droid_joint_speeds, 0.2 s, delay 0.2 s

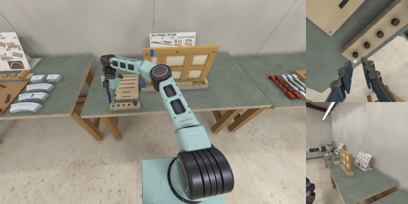R joints -5 88 78 53 119 -84 83, 521 380 76, -30 17 -94, -49 -87 0, 23. Torso joints 360. Base. Camera -6 129 729, 61 -5 -79, -8 -100 0

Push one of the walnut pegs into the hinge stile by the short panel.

[-0.01, 0.07, -0.04, -0.02, -0.03, 0.06, -0.03, 0.83, 0.000, 0.000, 0.000, 0.00]
